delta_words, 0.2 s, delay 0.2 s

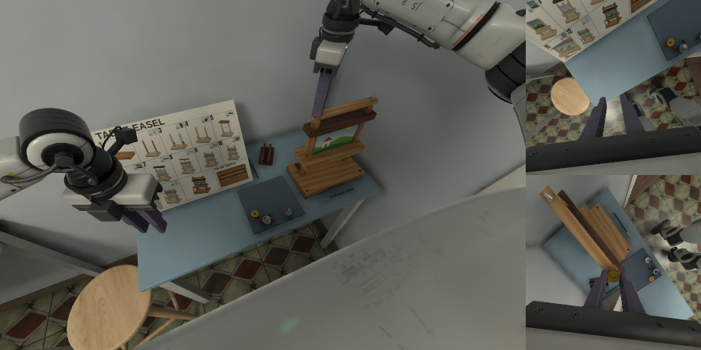R 150 317 467, 0 100 0, -39 0 -92, 27. L -248 426 180, 0 100 0, 100 0 1, 30. Base. Head -23 53. Camera 1353, 0 80 61, 100 0 0

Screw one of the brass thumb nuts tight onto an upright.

R up 1 tipaway 0 open 14 L right 0 B500500500
